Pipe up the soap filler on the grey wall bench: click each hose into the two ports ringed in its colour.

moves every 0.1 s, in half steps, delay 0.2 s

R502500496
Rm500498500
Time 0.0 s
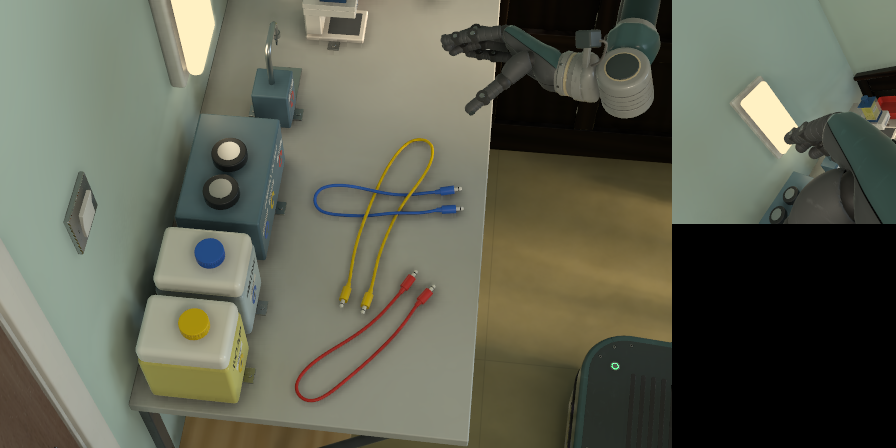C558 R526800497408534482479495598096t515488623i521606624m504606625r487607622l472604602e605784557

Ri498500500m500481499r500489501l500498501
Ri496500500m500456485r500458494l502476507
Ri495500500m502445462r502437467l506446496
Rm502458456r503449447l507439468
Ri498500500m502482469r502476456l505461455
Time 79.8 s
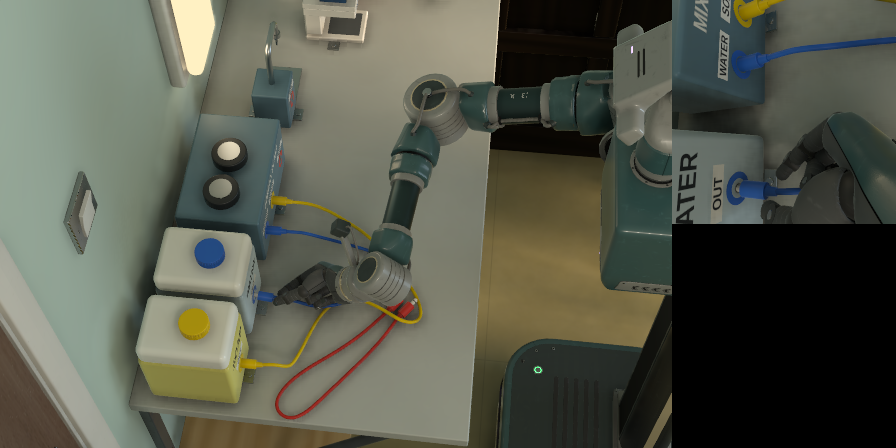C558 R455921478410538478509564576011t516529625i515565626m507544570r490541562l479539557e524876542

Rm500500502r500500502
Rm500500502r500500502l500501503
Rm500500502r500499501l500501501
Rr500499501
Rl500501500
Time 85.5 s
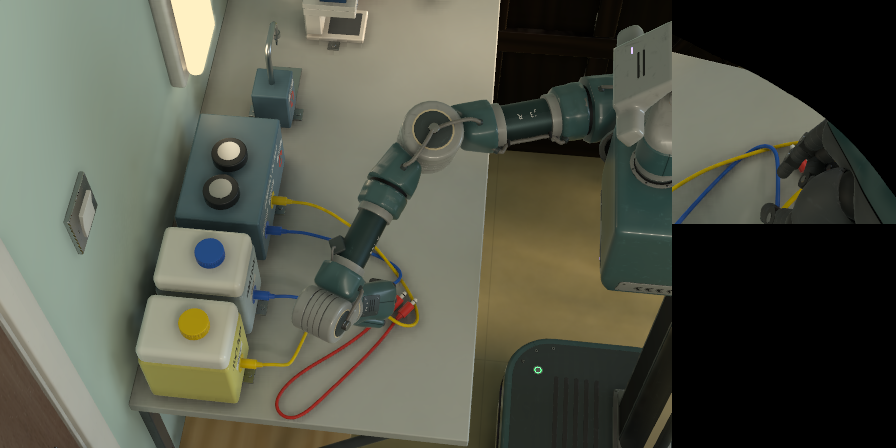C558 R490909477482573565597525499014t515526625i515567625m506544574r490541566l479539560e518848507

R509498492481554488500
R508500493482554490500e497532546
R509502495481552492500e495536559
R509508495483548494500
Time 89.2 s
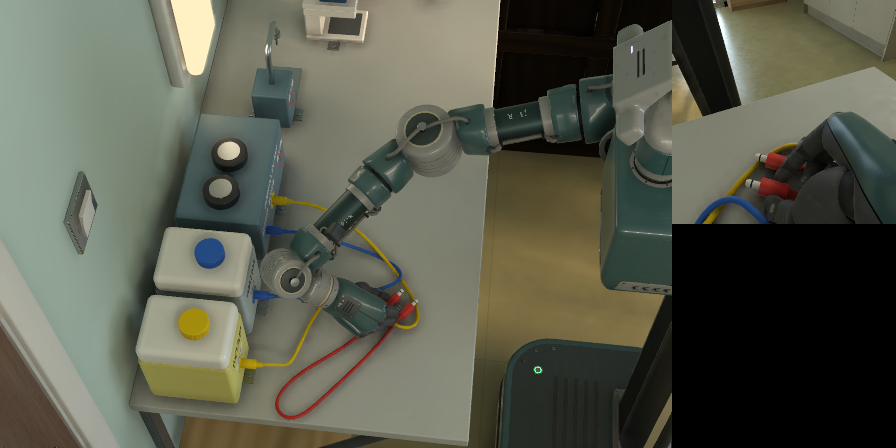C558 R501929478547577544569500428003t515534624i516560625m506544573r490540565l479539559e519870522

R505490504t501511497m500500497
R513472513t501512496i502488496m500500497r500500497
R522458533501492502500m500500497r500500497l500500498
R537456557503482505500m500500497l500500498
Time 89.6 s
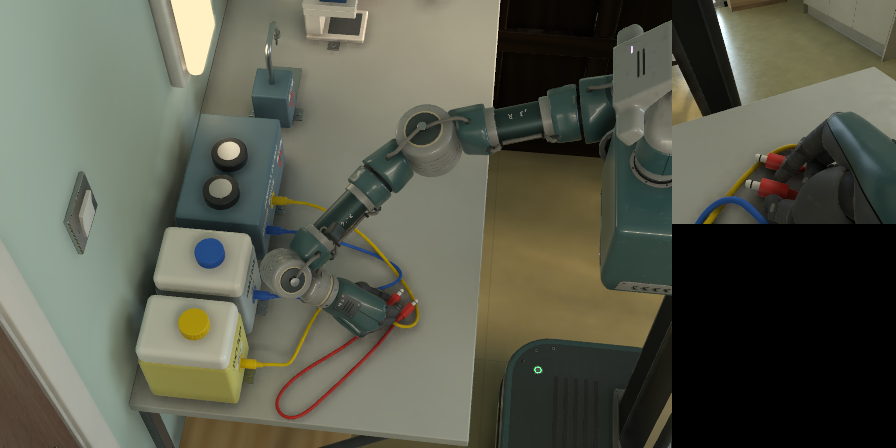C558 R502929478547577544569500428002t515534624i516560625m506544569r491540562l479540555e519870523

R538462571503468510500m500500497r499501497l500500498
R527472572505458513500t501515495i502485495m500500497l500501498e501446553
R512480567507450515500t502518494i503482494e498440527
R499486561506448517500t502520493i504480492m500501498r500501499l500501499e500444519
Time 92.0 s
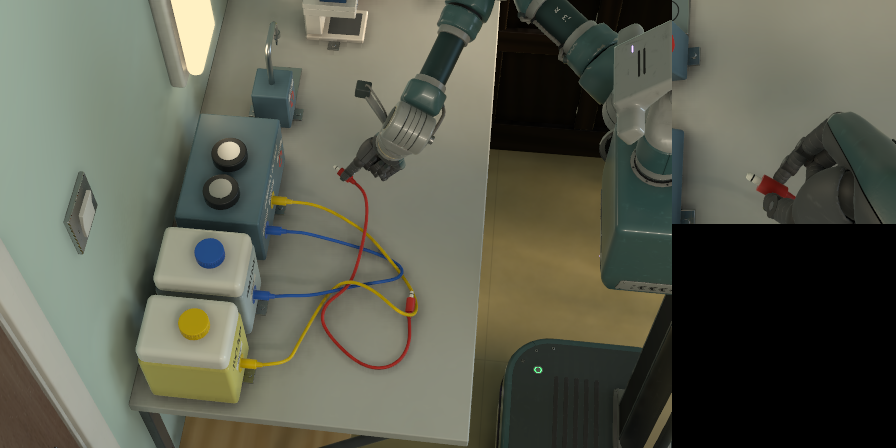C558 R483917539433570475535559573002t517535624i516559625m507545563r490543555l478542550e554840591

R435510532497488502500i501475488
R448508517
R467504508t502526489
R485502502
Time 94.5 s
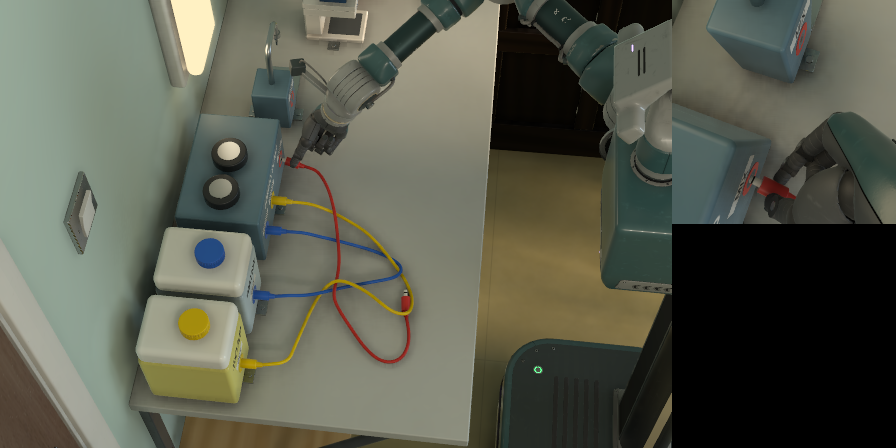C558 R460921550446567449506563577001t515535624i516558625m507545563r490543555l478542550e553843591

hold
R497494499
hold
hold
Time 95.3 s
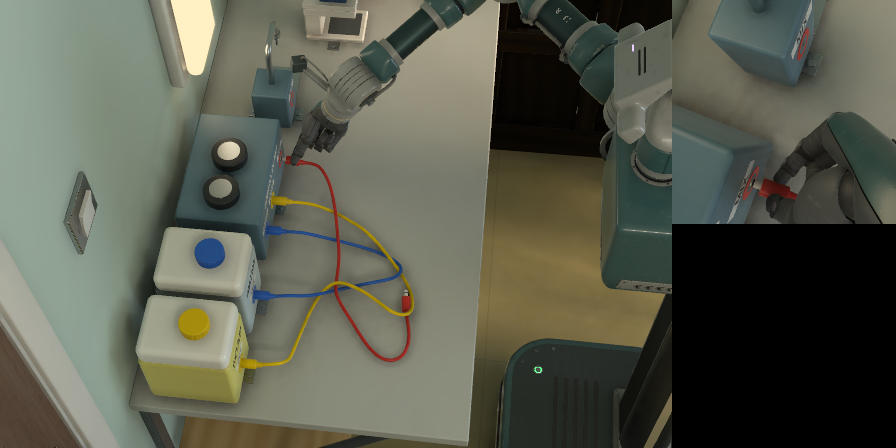C558 R460921551445566448504564577001t514536624i516558625m507545563r490543555l478542550e554844592

R489490497
R486490497
hold
hold
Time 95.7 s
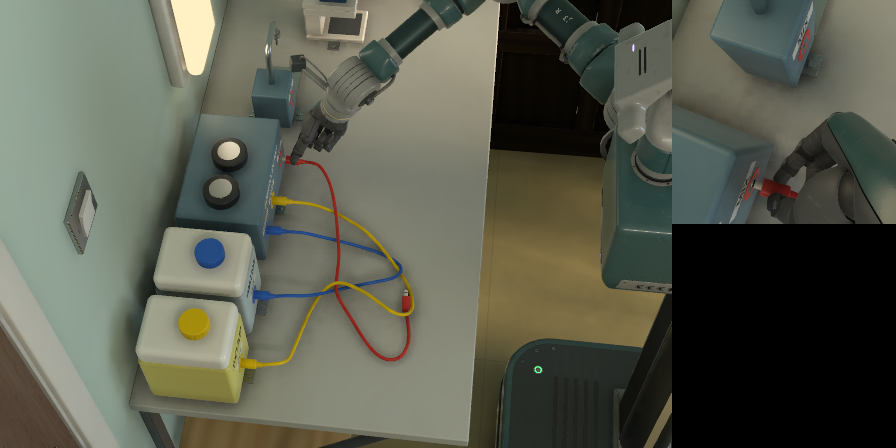C558 R459920551445566449505564577000t513537624i516559625m507545563r490543555l478542550e554844591

hold
R497498495
R500500496
R497500495
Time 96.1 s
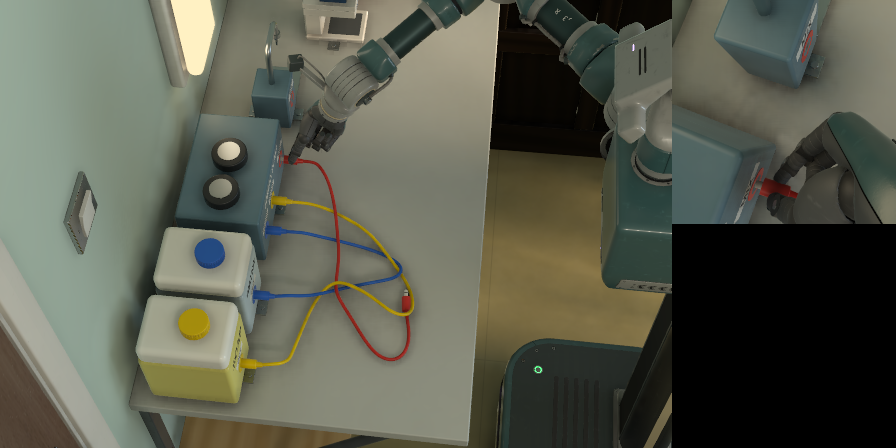C558 R459920551446566449505564577000t514537624i516559625m507545563r490543555l478542550e553844591

R492498495501498502500
R488496496
R486496497
hold
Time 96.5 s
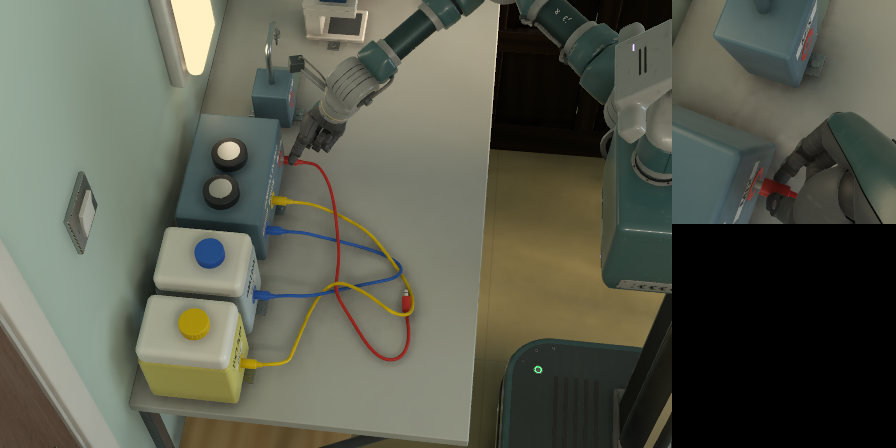C558 R459920551445566449504563577001t514536624i516559625m507545563r490543555l478542550e553844591

hold
R498498497t506527489i505473488
R506500499501502502500t502509497i502490497
R512502497502512511500t500499500i500501500
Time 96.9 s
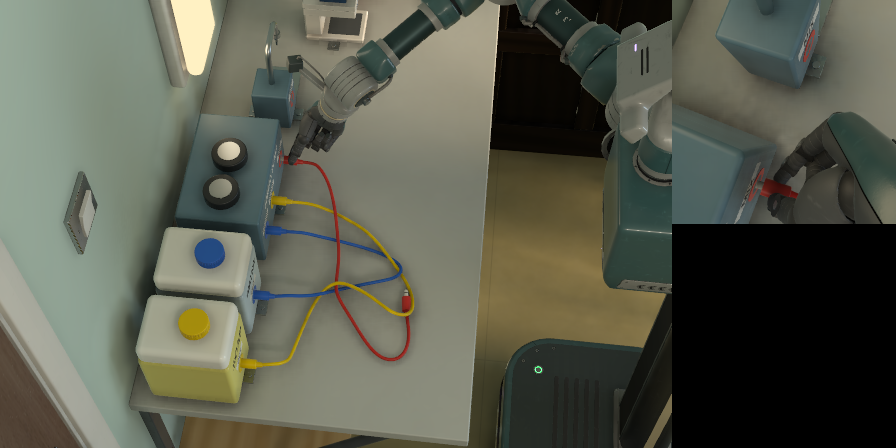C558 R458920551446566449504563577000t513536624i516559625m507545563r490543555l478542550e553844591

R517506494502522520500
R523508491502528527500t499499500i499502500
R526508489501528529500t499499499i500502499
R526508489501528529500t499496499i500504499m500500502r500499501l500499501
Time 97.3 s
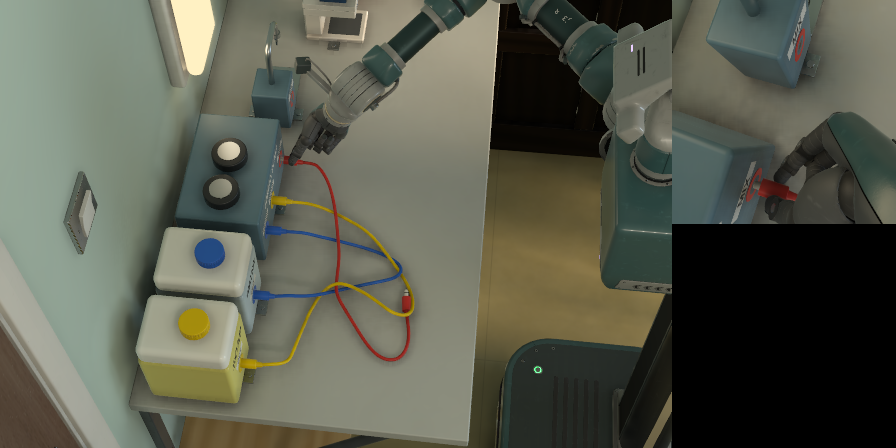C558 R459921551438563453506563578004t514533624i516560626m507545563r490543555l478542550e554844592

R523506491501528529500i500504500m500501504r500499502l501497503
R521506492503530528500t500497500i499502500m500500505r500498506l500499504
R518506491502528527500t501499501i499500501m500498507r500499504l500499503e492528495
R511502491500518519500m499498506r500497504l500500506e492516495
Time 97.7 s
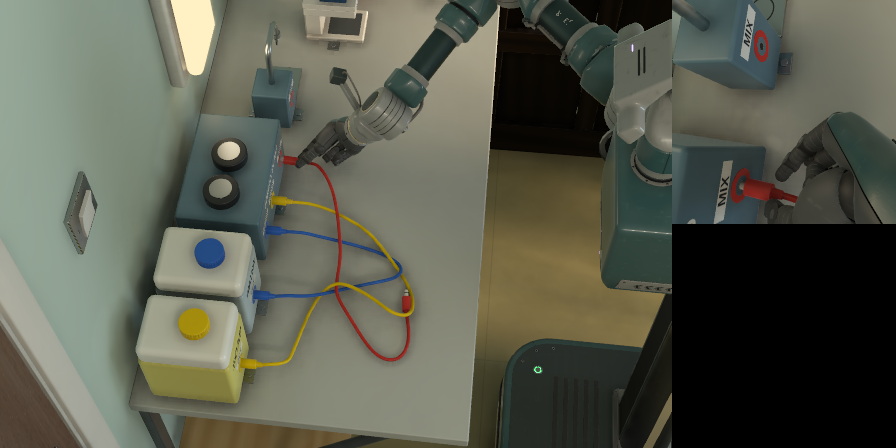C558 R463922550419549468508563577009t514530623i516564625m507545565r490542557l478541552e557850593

R506500494m499500503r500499505
Rm500500502
R502498499m500500502r500501503
Rm500500502
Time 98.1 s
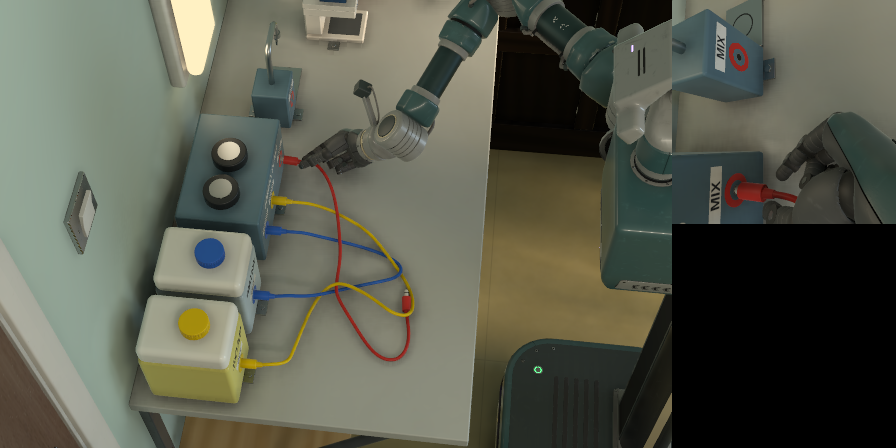C558 R465922549410538479510564576010t514529624i515565626m506543572r490540563l478539558e555854593

Rm500500502r500500501
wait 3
R500498496t501505500i501493500
R498498492503500501500
Rt501505500i501494500
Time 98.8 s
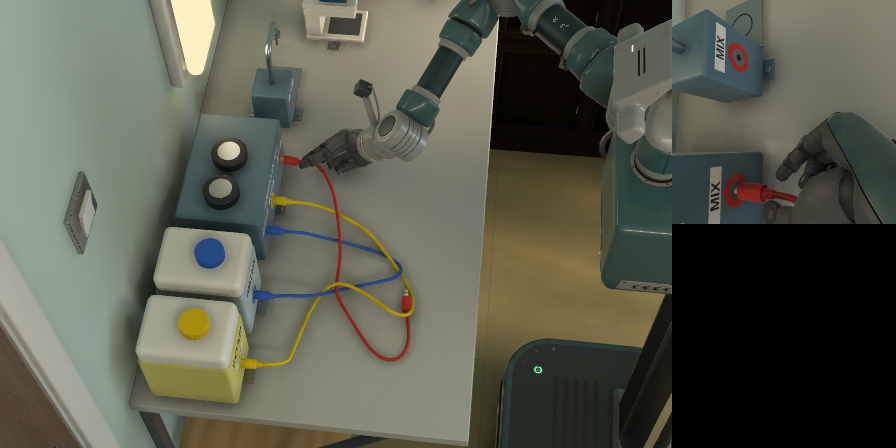C558 R465922550410538479510564576009t514529624i515564626m506543574r490540566l478540559e555853593

Rt500505500
Rt500506498i501492497m500500499
R499498498t500502500i500499500m499500500
R488496500t500502500
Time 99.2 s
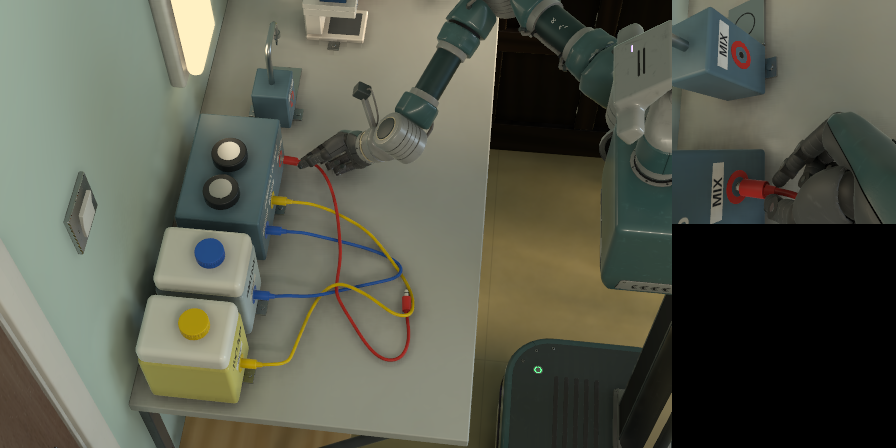C558 R464922549410538480510564577000t515535625i516557626m506543574r490540566l478540559e554854592

R481494500t500501500i500499500
R478490499t501507498i501493498m501500499r500500499
R480486498t501508497i501491497m501500497r500500497l501500498
R476482498t502507498i501492497
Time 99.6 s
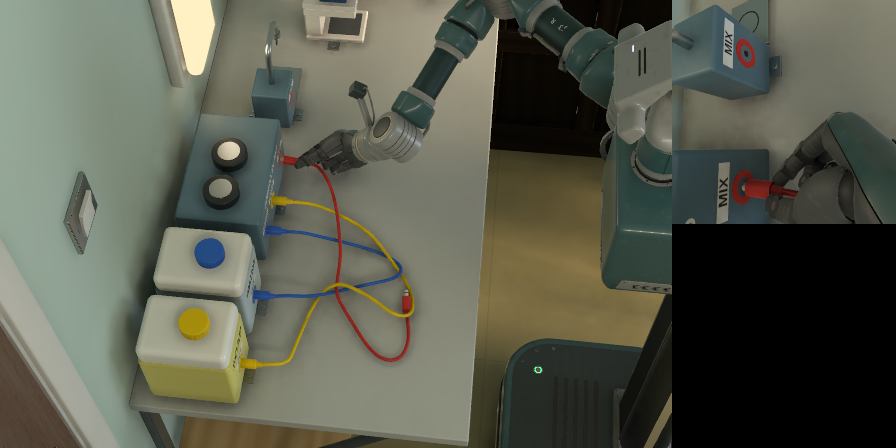C558 R463922549410539480510564576000t514535625i516557626m506543574r490540566l478540559e554853591

R473482498t502505499i501494498m500500497r500500497l501500497
R473484498499498503500t502504499m500500497r500500497
Rt503505499i501491498m500500497r500501498l500500498
Rt506505499m500500497l500501498
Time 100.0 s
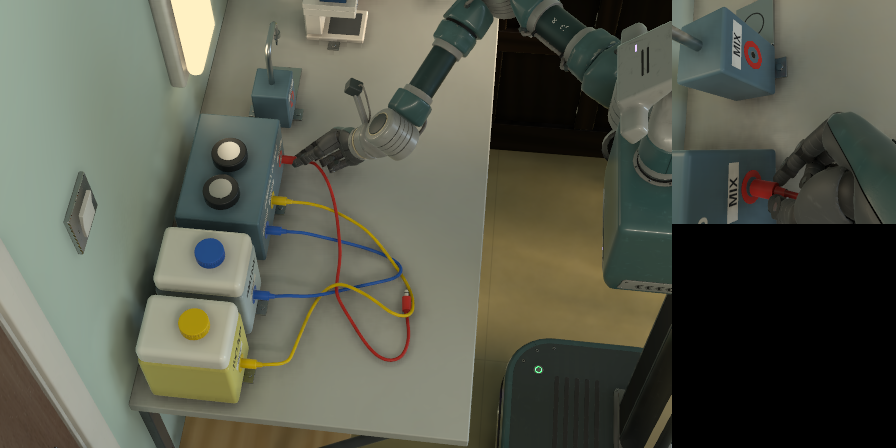C558 R461920549410539480511564576000t510536624i515560626m506544571r491540562l479540556e553853591

Rt506505499i502488497r499501498
Ri502489497m500500498
R489494497t503502500i501494499m500500499r500500499
R499496498501500502500t500500501i500499500m500500501r501500501l500499501
R506500499t500499500i500501500
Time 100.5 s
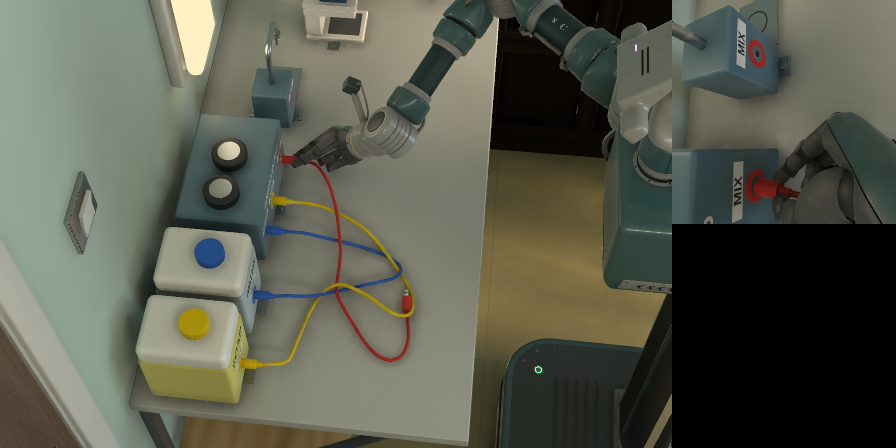C558 R461920549411539479510564576000t509537623i515561627m507544567r490541560l479541554e553852591

R513504499t501498500i500501499r500500501
R520508498t501497500i500502499
R522508498t500497500i499503500
R519506500t502493500i499505499m500500502r500500502l500500502
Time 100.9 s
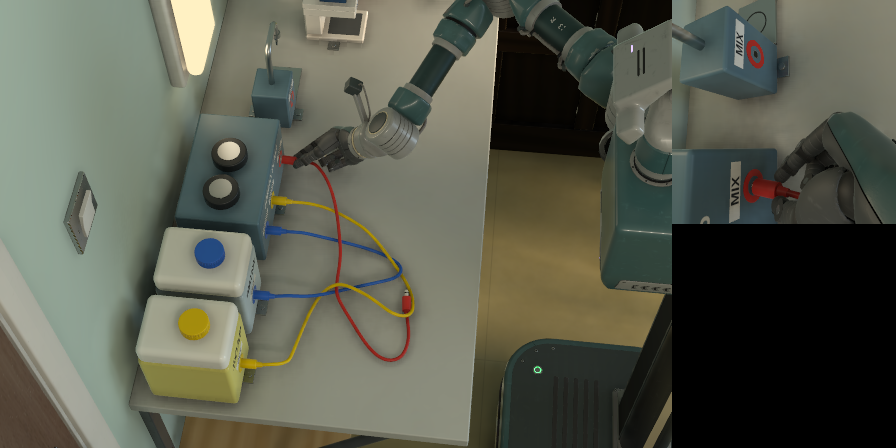C558 R462920549410539479510564576002t509535623i515562627m507544568r491541561l479540555e554853591

Rt504494500i500503499m500499503r500499503
R505502497t506496501i500500499m500499503l501499502
Rt504500501m500500502r499500502l500500502
Rm500500502r499500502
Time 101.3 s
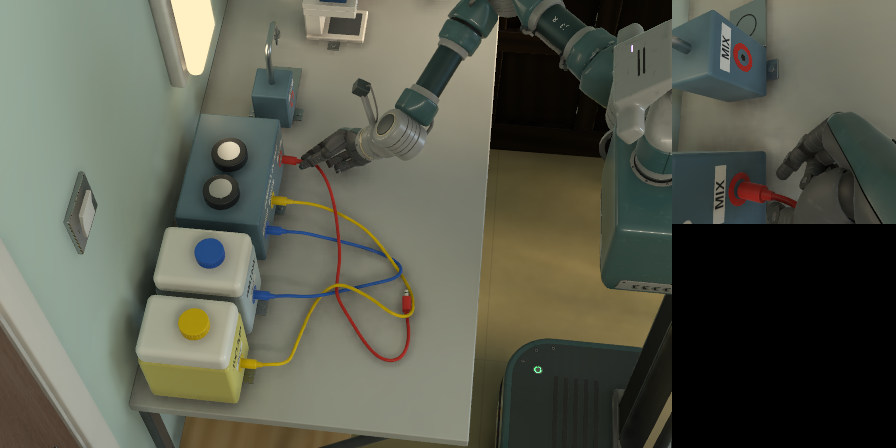C558 R464921550410539479510564576010t512529624i515566626m507543571r491540563l478540557e555854593

Rt501503500i500496500m499501503r500500502l500500502
R500498493t501505500i501494500
R498498489499502503500t501505500i501494500r500500501
R499498491t500505500i501494500
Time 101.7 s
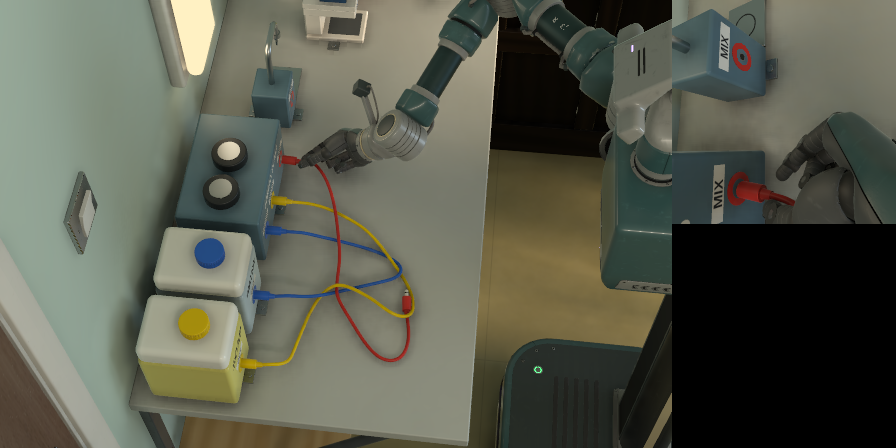C558 R465921549410539479510564576008t515530624i515563626m506543574r490540565l478539559e555854593

Rt500501500i500498500e496496498
R501498497t500508498i501490497m500500499r500500499l500500499
R497498499t500502500i500499500m501500500r500501500l501500500
R491496501t501506498i501494498m500500499
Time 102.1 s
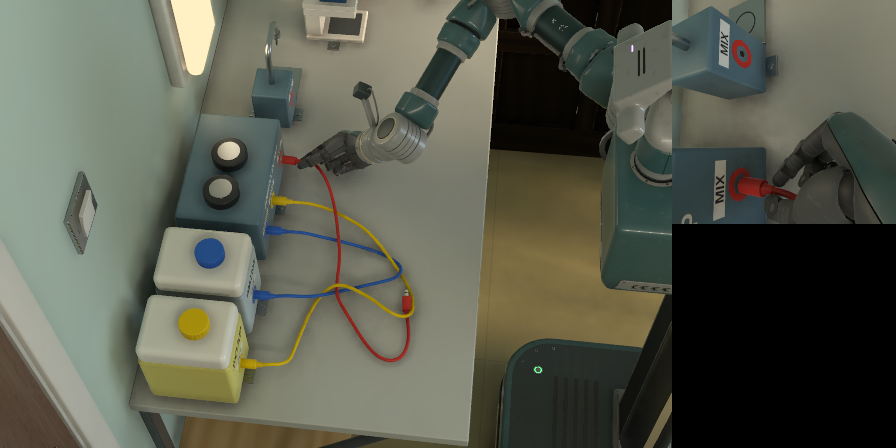C558 R464921548410538480510564576001t515534625i516557626m506544575r490540566l479539560e554854592

R485494502t502510497i502490497m500500497r500500497l500500497
R482490501t502511496i502489496r500500497l500500497
R478486502t502510497m500500497r500500497
R473484502t502509498m500500497r500500497l501501498
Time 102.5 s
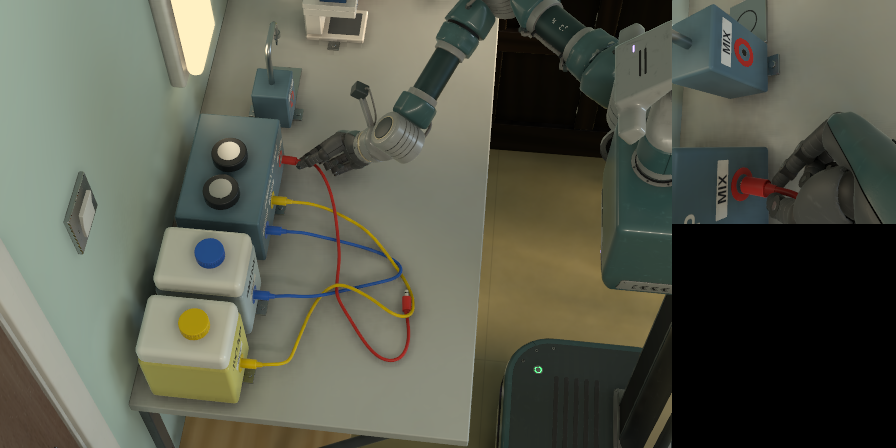C558 R463921548410538479510564576000t514537624i516555625m506544572r490540564l479539558e554853591

R471486501i502490497m500500497l501501498
R475486501m500500497r500500497l501501498
Rt504508498i501491497m500500497r500500497l500500498
Rt504506499i501492498m500500497l500500498
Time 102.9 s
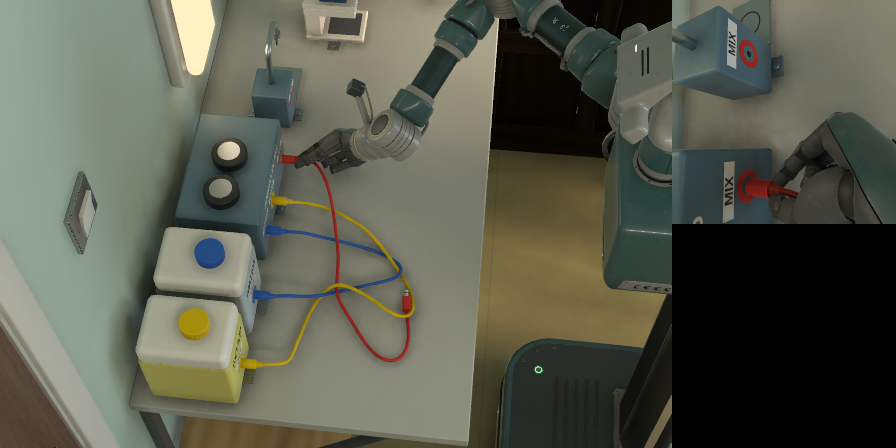C558 R462920549410539480511564576000t512537624i516555625m506544569r490540561l479540555e553853591

Rt504504499i501494498m500500497r500501498l500501498
Rt504503500i501495499m500500499r500502500l500501500
Rt505508498i502490497m500500502r500501501l500500502
R475488501t504507498i501491497
R473488502r500500502
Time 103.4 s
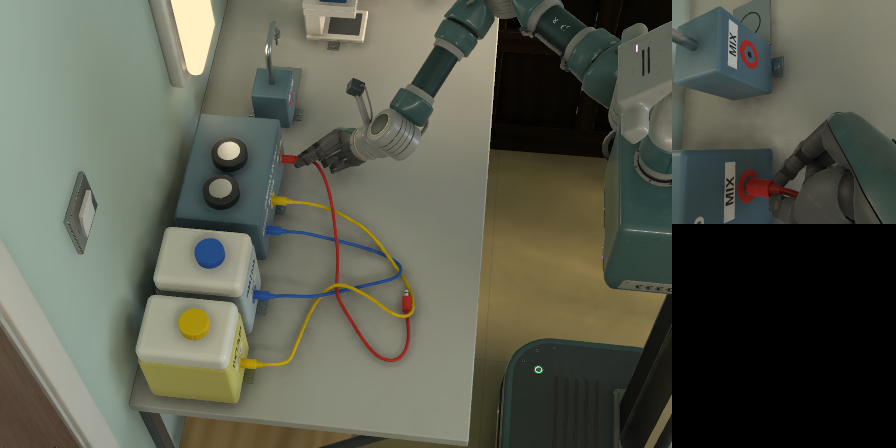C558 R462920549410539480511564576000t512537624i516556626m506544565r490542558l479541553e553853591

R471488501m500499502l500500501
Rr500500502
R469488500500498504500
R473486498
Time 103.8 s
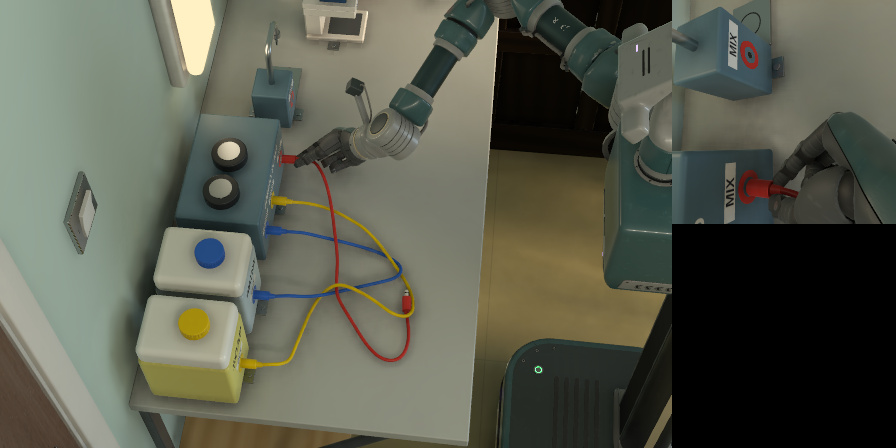C558 R462920549410539480511564576000t512537624i516556626m506544568r490542561l478540555e553853591

hold
hold
R481488500
R487492498
R496496498
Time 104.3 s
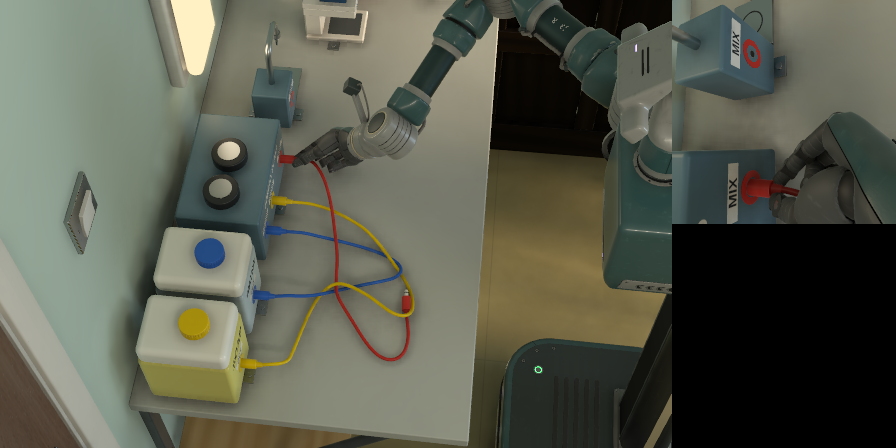C558 R461921549411540479511564576000t512538624i516557626m506543569r490541562l478540555e553853591

R503496498
R505496497
R507496496t503508498i502489497
Rt503510497i502488496r499500499
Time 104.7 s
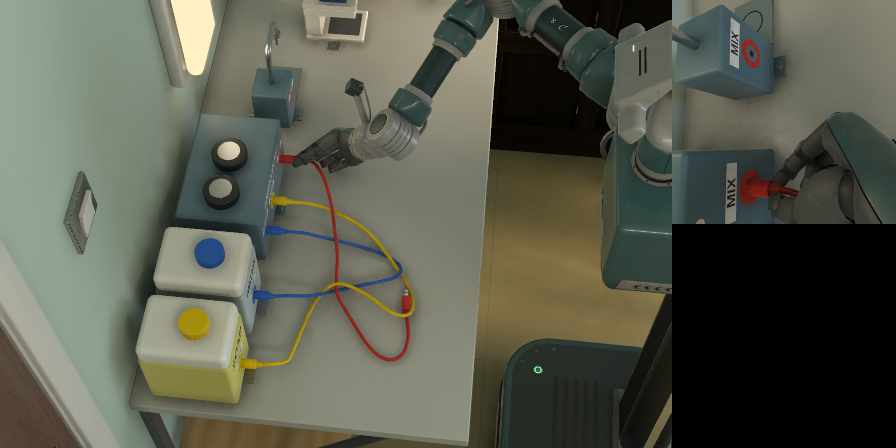C558 R461921549410539479510564576000t513537624i516556626m506543569r490541562l478540555e553853591

hold
Rt503512496i502486495m500501499l501500499
Rt503513496i503485495m500501498r500500499
Rt503515495i503484494r500500498
Rt503512496i502486495r500500499
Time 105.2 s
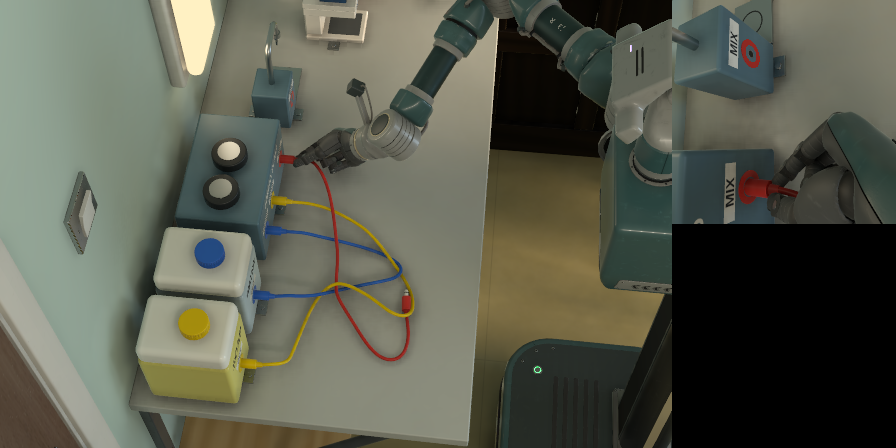C558 R462921549410538479509564576000t513537624i516556626m506544569r490541561l479540555e554853592

R506496499t502503498i500496497m500499503r500500502l500500502
R516490500t502493500i499508499m500500502r500499505l500500503
R531480500t502490500i499511499m500498505l500500503
R546464503t501489501i499512500m500499504r500499503e530482519
R551452500t500494500i499507500r500500502l500500502e538476524
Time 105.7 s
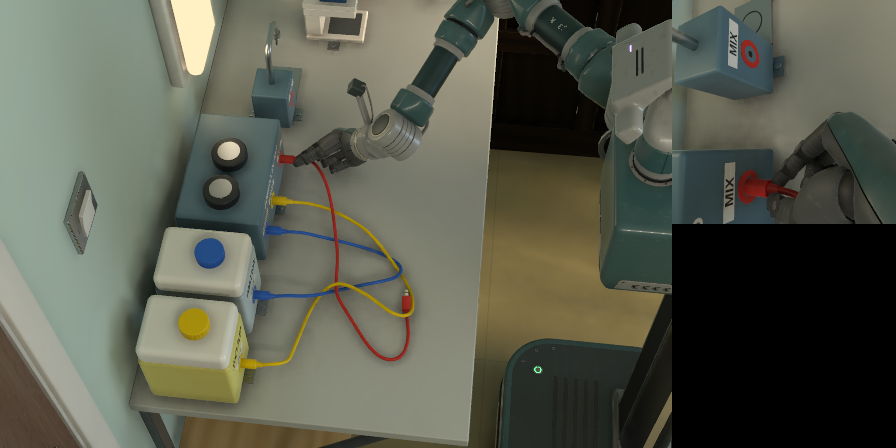C558 R463920549410538479509564576000t514536624i516557625m506544569r490541562l478540556e555853592

R543444493i500502500m500501502e534474517
R522444487e517476509
R506458487l500499501
R499476491
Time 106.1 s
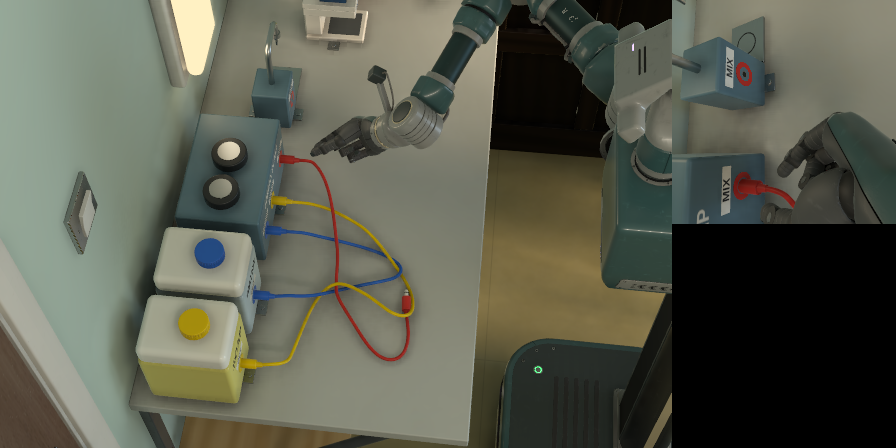C558 R472912550410538479509564576014t515526624i515568625m506543573r490540566l478540558e562849596

hold
hold
Rl501500500
B500501500
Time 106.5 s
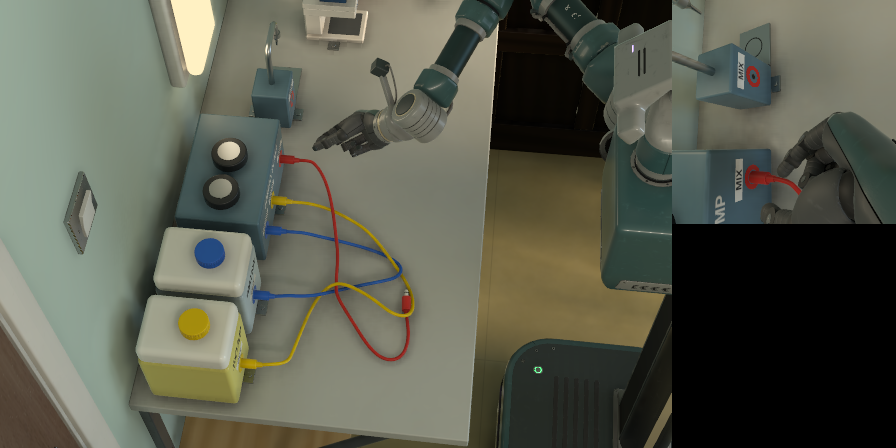C558 R472906548410538479509564576014t515526624i515568625m506543574r490540566l478539559e562847596

B500509500
B500522500
B500539500
B500552500
B500561500
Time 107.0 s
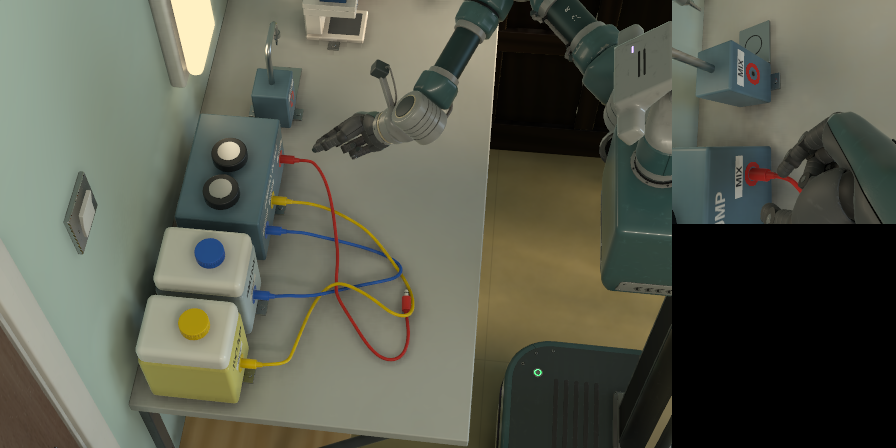C558 R472906546410538479509565576014t515526624i515568625m506543574r490540566l479539559e561847593

R502498496 B500564500
B500561500
B500553500
B500541500
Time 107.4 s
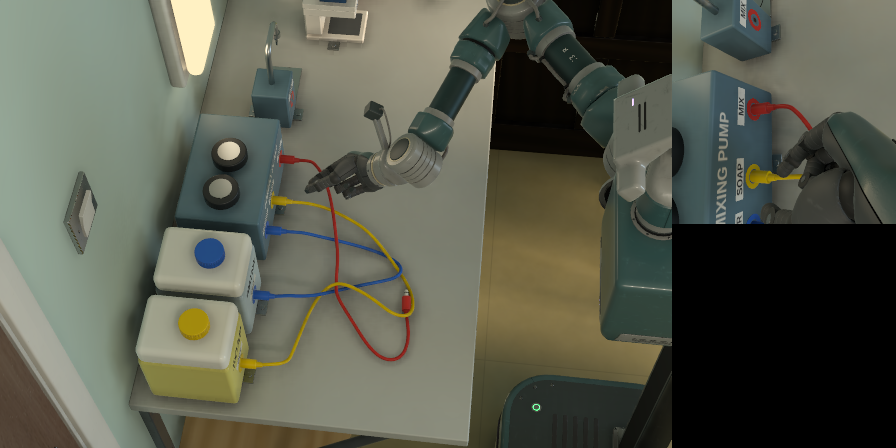C558 R468906522410538479509564576014t515526624i515568625m506543574r490540566l479539559e558847571

B500527500
hold
hold
hold
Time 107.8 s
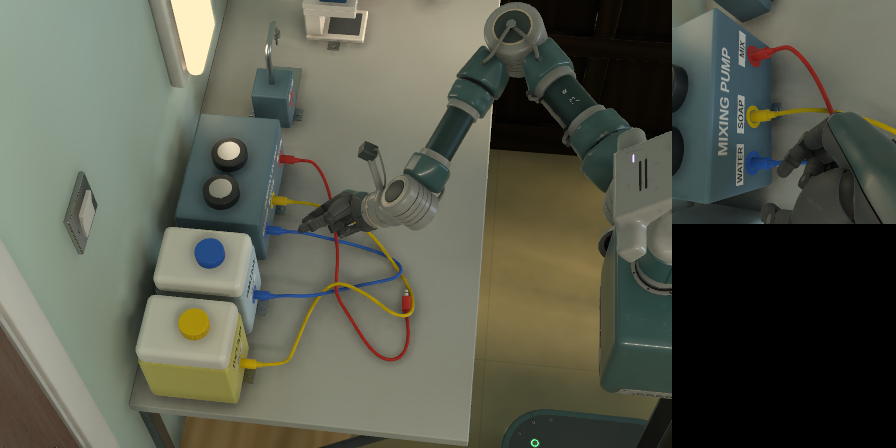C558 R466906504410538479509564576014t515526624i515568625m506543574r490540566l479539559e556847553

hold
hold
hold
hold
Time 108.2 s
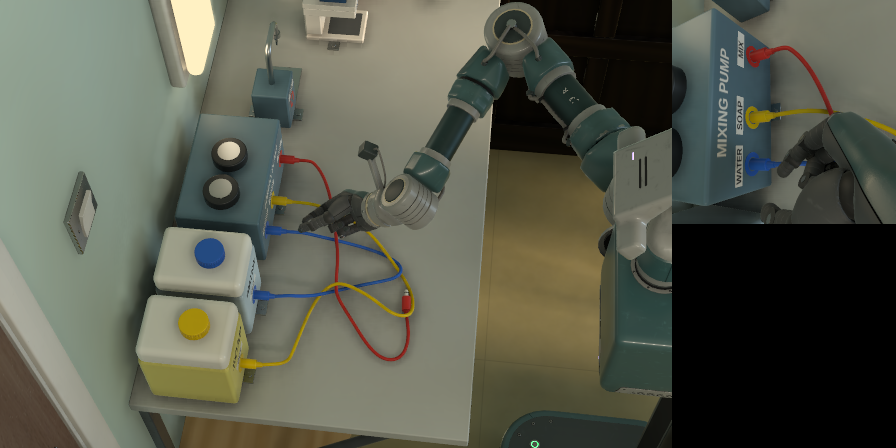C558 R466906505410538479509564576014t515526624i515568625m506543574r490540566l479539559e556847553

hold
hold
R517496490503506498500
R534494479507512496500
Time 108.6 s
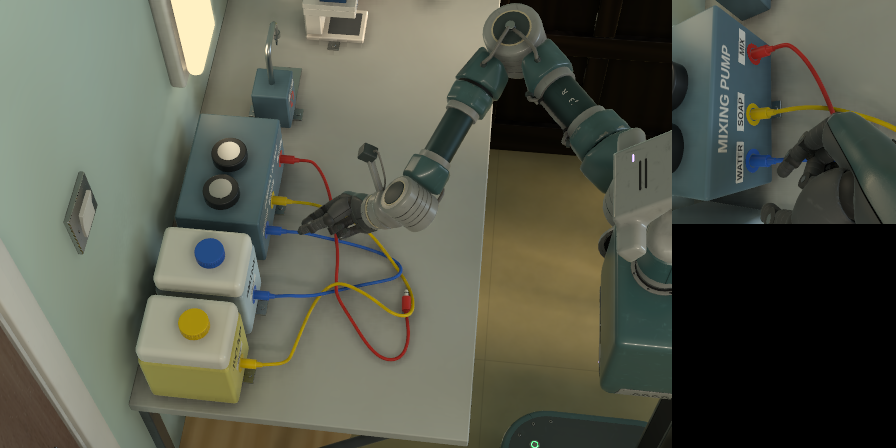C558 R466906504410538479509564576014t515526624i515568625m506543574r490540566l479539559e555847553

R545494462512522493500
R546498452514534489500
R545500443519542484500
R542502442518544480500e399496413
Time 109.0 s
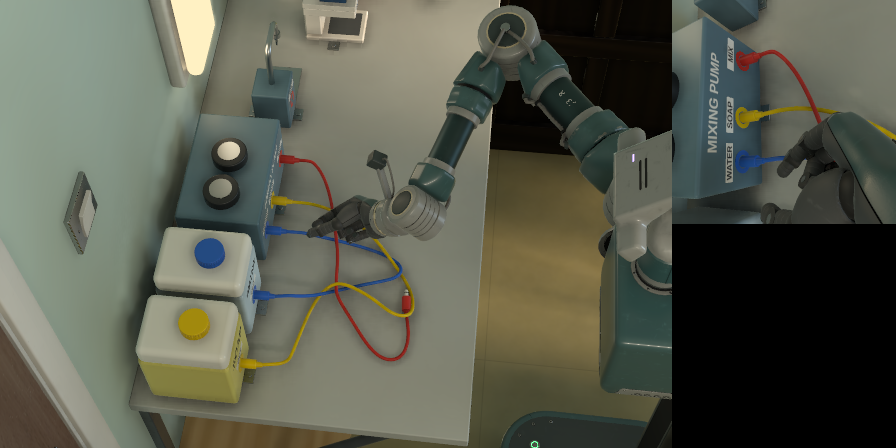C558 R471905501410541488517561578014t515526624i515568625m506543574r490540566l479539559e551846550

R542502442517546478500e404490401
R539502444514548477500e413476394
R539502444513548476500e427472397
R537502445511548475500e440472400
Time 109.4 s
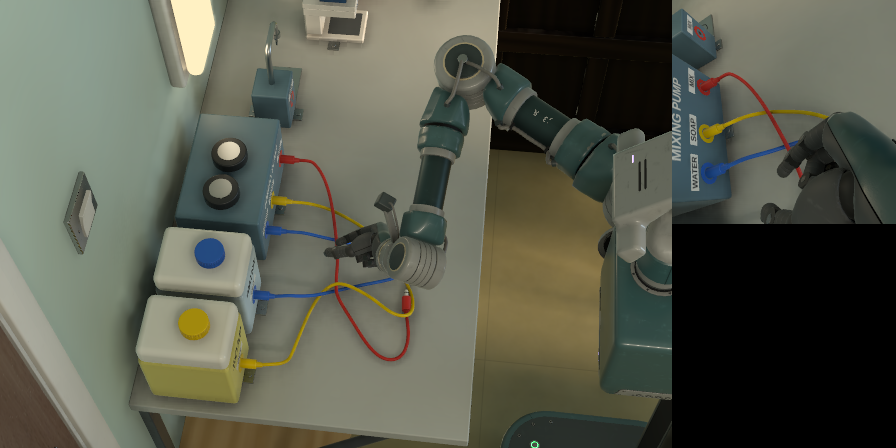C558 R480906492416551518546548575014t515526624i515568625m506543574r490540566l479539559e532845534

R534502444508548474500e452472405
R533502445505548474500e462474409
R534502447502546473500e471474417
R536504448499546475500e478480425
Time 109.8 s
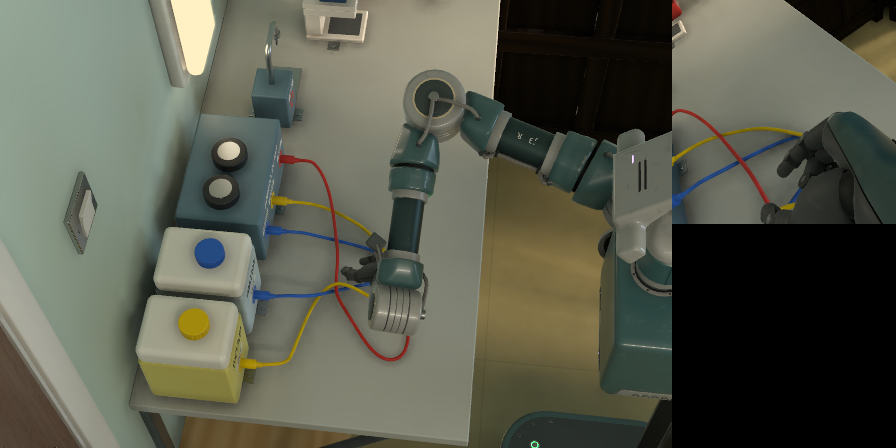C558 R488907482437562547574532558014t515526624i515568625m506543574r490540566l479539559e519840514

R535504449496546474500e484484435
R533508450495548475500e487502452
R532510453493546476500e490522471
R535516458492542479500
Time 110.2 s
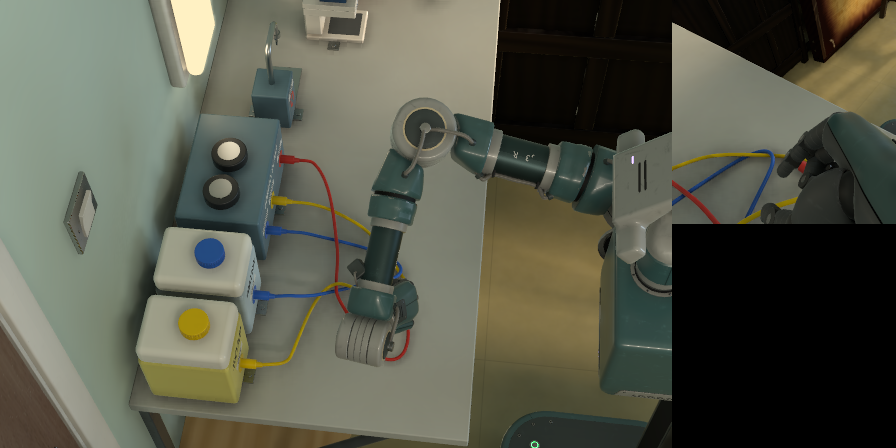C558 R496908473466570563593517531014t515526624i515568625m506543574r490540566l479539559e514835498

R535524465494534483500
R531532474495524487500
R523536488496514493500
R513534499
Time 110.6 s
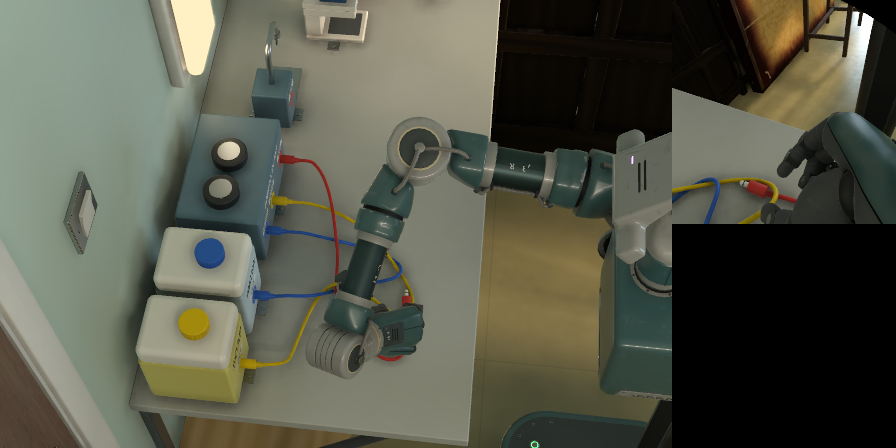C558 R504911465496575566600503503014t515526624i515568625m506543574r490540566l479539559e513841494

R507520503
R503508501
hold
hold
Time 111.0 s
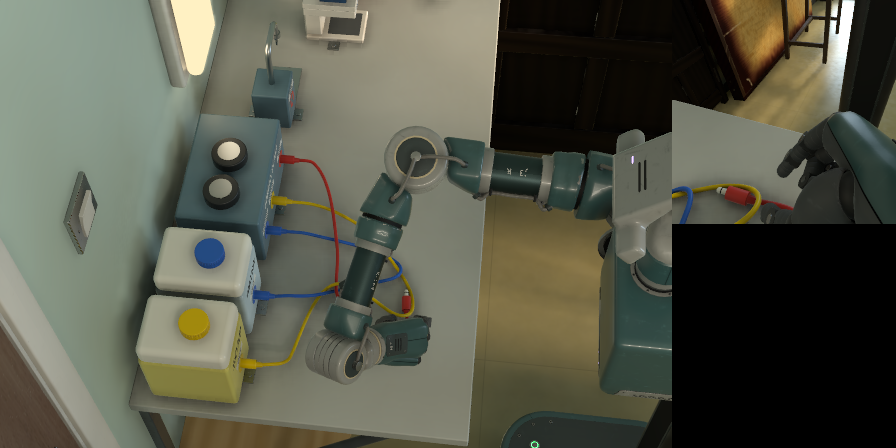C558 R507918463503577564600500496014t515526624i515568625m506543574r490540566l479539559e512846495

hold
hold
R503500501
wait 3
R505508525500496500500t500502500i500499500
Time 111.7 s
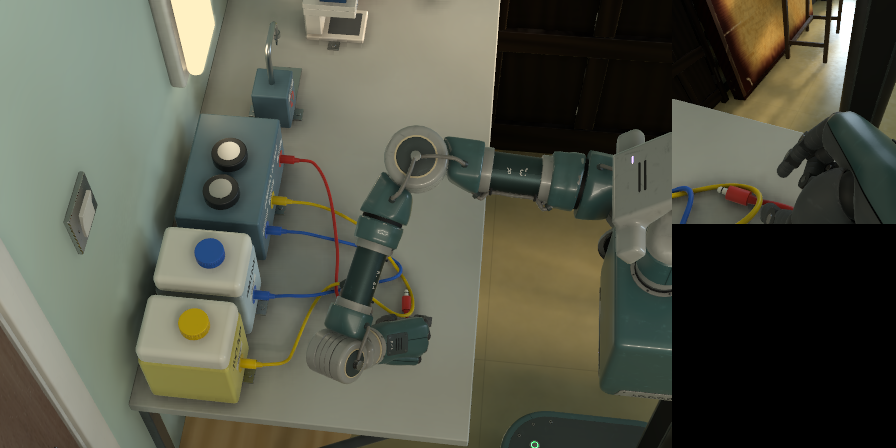C558 R507918464502577564600500496014t515526624i515568625m506543574r490540566l479539559e512846495

R507516551500492500500t500503500i500497500
R509524565502492499500
R506528557t500501500i500499500
R505534536500496500500t501508498i501492498m500500498r500500499l500500499
R503534517500494500500t499500500i499500500m499500500r500500501l500499500
